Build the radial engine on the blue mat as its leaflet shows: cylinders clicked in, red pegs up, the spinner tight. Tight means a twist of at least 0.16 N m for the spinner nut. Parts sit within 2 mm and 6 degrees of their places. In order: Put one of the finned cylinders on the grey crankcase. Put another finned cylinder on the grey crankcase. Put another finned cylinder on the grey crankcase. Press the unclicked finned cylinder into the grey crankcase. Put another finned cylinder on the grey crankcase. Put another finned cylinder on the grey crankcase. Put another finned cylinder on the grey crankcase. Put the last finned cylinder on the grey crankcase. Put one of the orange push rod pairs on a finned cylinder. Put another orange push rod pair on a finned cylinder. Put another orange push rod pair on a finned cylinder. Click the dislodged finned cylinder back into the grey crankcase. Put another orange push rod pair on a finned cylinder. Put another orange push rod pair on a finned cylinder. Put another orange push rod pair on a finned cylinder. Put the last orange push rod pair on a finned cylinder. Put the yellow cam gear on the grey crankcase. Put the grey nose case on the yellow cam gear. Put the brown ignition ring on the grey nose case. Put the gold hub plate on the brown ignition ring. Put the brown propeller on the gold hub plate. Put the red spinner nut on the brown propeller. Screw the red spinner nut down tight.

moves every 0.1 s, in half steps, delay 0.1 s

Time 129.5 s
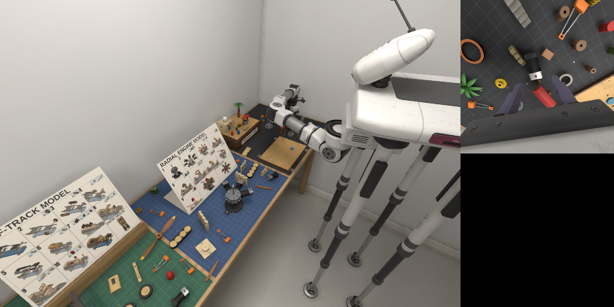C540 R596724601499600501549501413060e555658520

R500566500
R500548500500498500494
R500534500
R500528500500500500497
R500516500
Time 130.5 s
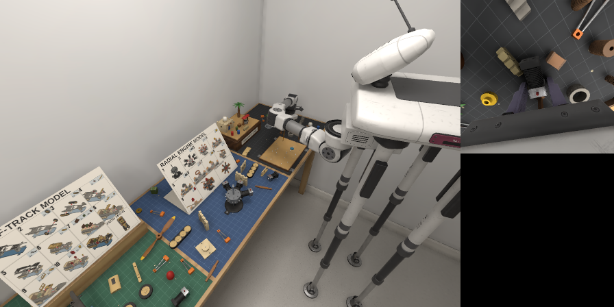C540 R595737601500600501549501413039e556665521

hold
R500500500500500500494
hold
R500496500
R500478500
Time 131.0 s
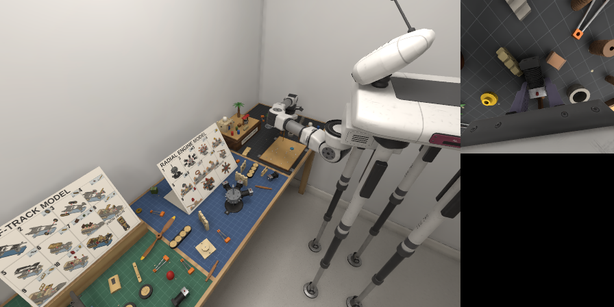C540 R595737601500600501549501413031e556664521

R498456501500500500494
R497420500
R492394491
R470402462500504500500
R447426432500510500500
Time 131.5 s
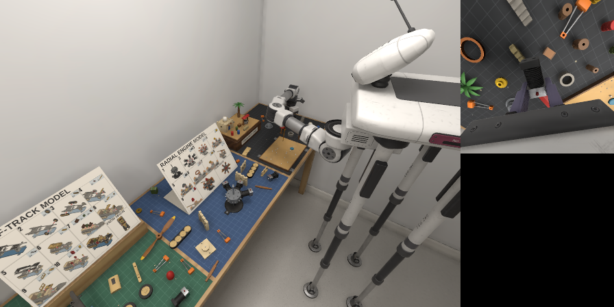C540 R593716598499600502548502413031e551653517

R430448413500512500500
R423460405500512500500e420480405
R423464402499512498500e428486401
R422464401497512500500e437482396
R422466401497512500500e444486392
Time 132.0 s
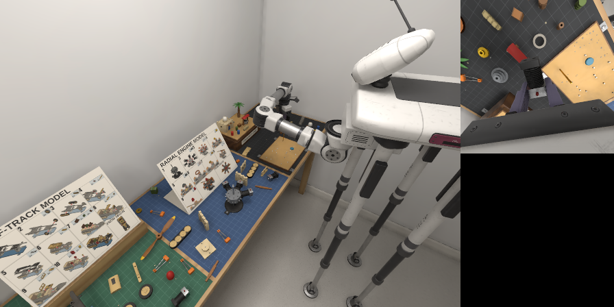C540 R573705572499600502539502408031e531647491

R423466402499512498500e453488390
R422468401500512500500
R422468401500514500500
R422472401499514498500
R421476399497512500500
